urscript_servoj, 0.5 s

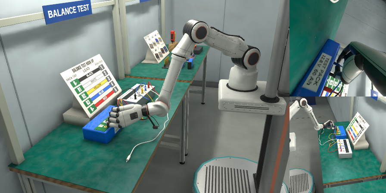R joints -35 56 102 39 -71 -68, 752 337 96, 92 -32 -22, 33 94 4, 2, tips 22 50 155, 26 82 157, 9 64 89, -14 61 80, -31 59 72. Torso joints 582. Base. Camera 229 1411 756, 26 -87 -42, -96 -26 -5
servoj([-0.6112, 0.9723, 1.7848, 0.6741, -1.2379, -1.1885])
rq_move(252)
set_thumb([0.022, 0.050, 0.155])
set_index([0.026, 0.082, 0.157])
set_middle([0.009, 0.064, 0.089])
set_ring([-0.014, 0.061, 0.080])
set_little([-0.031, 0.059, 0.072])
set_torso([0.582])
set_base([0.000, 0.000, 0.0000])

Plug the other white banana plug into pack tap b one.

servoj([-0.7041, 0.7905, 1.9678, 0.7328, -1.1996, -1.1761])
rq_move(241)
set_thumb([0.023, 0.046, 0.155])
set_index([0.025, 0.087, 0.156])
set_middle([0.009, 0.063, 0.100])
set_ring([-0.014, 0.058, 0.091])
set_little([-0.030, 0.055, 0.082])
set_base([0.000, 0.000, 0.0003])
